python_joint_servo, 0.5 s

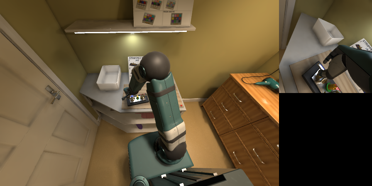R joints -16 30 125 -12 0, 536 156 124, 0 0 -100, 96 28 0, 15, tips 15 24 124, 16 65 125, 7 43 74. Torso joints 655. Base. Head -12 52. Camera 14 157 821, 61 -13 -78, -21 -98 0
arm.servo_j([-0.287, 0.515, 2.180, -0.203, -0.002])
arm.gripper.move(0.015)
arm.move_thumb(0.015, 0.024, 0.124)
arm.move_index(0.016, 0.065, 0.125)
arm.move_middle(0.007, 0.043, 0.074)
torso.move(0.655)
base.move(0.000, 0.000, 0.000)
head.move(-0.211, 0.900)

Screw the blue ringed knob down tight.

arm.servo_j([-0.280, 0.511, 2.184, -0.209, -0.069])
arm.gripper.move(0.012)
arm.move_thumb(0.016, 0.029, 0.123)
arm.move_index(0.016, 0.064, 0.124)
arm.move_middle(0.006, 0.044, 0.074)
